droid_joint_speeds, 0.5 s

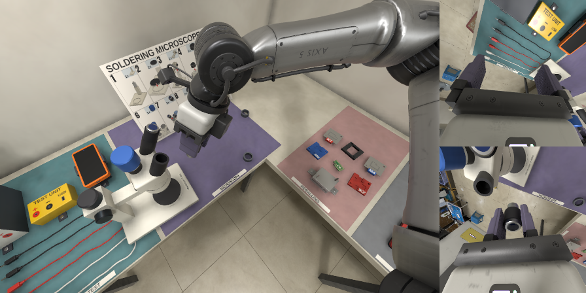R joints 118 37 -100 116 -58 66 38, 418 -61 277, -5 38 -93, 59 -74 -33, 29. L joints 104 73 -86 101 97 -106 63, 460 459 254, 0 0 -100, 56 -83 0, 94. Torso joints 223. Base. Camera 222 -29 576, 48 -22 -85, -42 -91 0

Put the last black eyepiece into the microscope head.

[-0.07, -0.16, 0.12, -0.17, 0.11, -0.13, -0.08, 1.00, 0.00, 0.00, 0.00, 0.00, 0.00, 0.00, 0.00, 0.00, -0.002, 0.000, 0.000, 0.000]
